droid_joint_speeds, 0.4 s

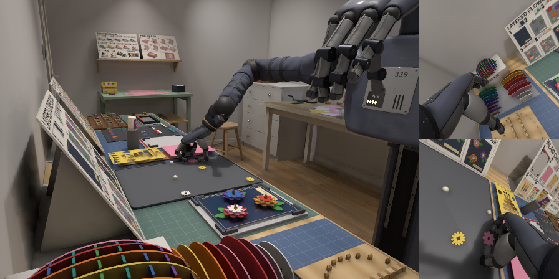R joints 84 78 -108 115 38 -60 85, 490 -413 1, 0 0 -100, 88 -47 0, 22, tips 17 21 106, 17 73 107, 6 43 74, -10 40 66, -21 39 60. L joints 77 33 -35 103 51 -115 40, 563 206 315, 0 0 -100, -100 0 0, 96, tips 15 12 123, 21 -106 124, 4 -106 125, -13 -107 122, -28 -104 102. Torso joints 646. Base. Camera 896 445 345, -46 -85 -26, -88 48 2

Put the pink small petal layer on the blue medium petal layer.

[0.00, 0.00, 0.00, 0.00, 0.00, 0.00, 0.00, 0.86, 0.003, 0.013, -0.002, 0.002, -0.021, 0.000, 0.000, 0.000, 0.000, 0.000, 0.000, 0.000, 0.000, 0.000, 0.000, 0.00, 0.00, 0.00, 0.00, 0.00, 0.00, 0.00, 0.00, 0.000, 0.000, 0.000, 0.000, 0.000, 0.000, 0.000, 0.000, 0.000, 0.000, 0.000, 0.000, 0.000, 0.000, 0.000, 0.000, 0.000, 0.000, 0.000]
